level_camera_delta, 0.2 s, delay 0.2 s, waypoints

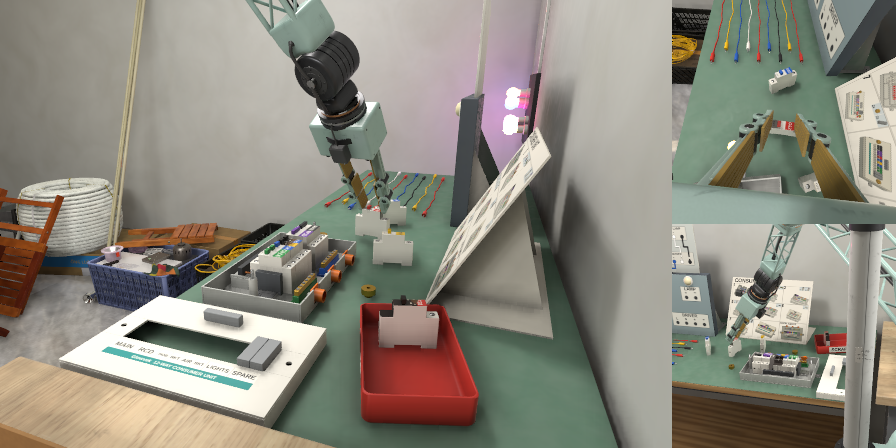R 83 249 932, 29 82 49, 86 0 -50, 44. Base. Camera 1202, 0 31 95, 100 0 0

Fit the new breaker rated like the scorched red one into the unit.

R490425490500499500490 B500500500
